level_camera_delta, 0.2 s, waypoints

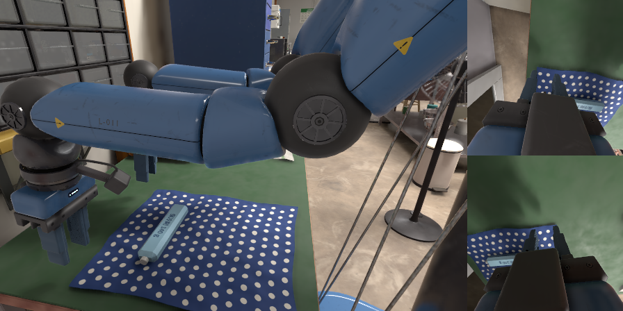R -214 298 570, -11 99 2, 16 0 99, 32. L -261 298 321, -12 99 2, 22 0 98, 32. Base. Camera 1129, 0 41 91, 100 1 0

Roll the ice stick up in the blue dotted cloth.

R497500505499507500500 L500500500 B500500500
